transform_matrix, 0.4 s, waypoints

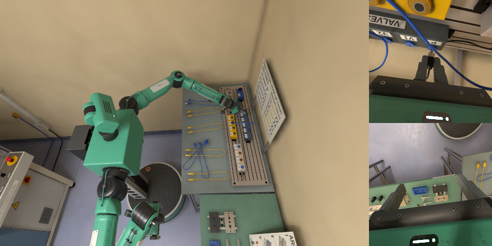R 298 -386 372, 0 0 -100, 0 100 0, 110. L 843 386 91, 75 -3 -66, 3 100 -1, 14. Base. Camera 527 -484 1298, -10 55 -83, 99 0 -12
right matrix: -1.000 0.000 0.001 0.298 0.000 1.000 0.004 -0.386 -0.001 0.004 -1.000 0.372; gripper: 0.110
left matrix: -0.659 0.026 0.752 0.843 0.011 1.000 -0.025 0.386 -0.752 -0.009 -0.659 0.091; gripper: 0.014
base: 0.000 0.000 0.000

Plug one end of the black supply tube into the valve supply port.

left matrix: -0.661 0.025 0.750 0.842 0.011 1.000 -0.024 0.386 -0.751 -0.008 -0.661 0.079; gripper: 0.000
